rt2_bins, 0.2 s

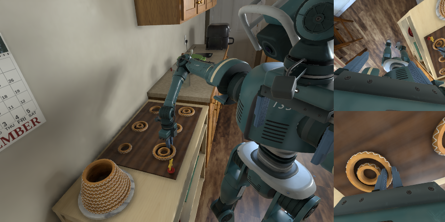R 259 -391 24, -1 0 -100, -85 -53 0, 15. L 245 154 470, 0 0 -100, 0 -100 0, 110. Base. Camera 552 310 715, -33 -78 -53, -90 43 -7

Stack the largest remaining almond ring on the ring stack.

0 134 130 151 128 128 128 231 128 128 128 128 128 128 0 128 128 128
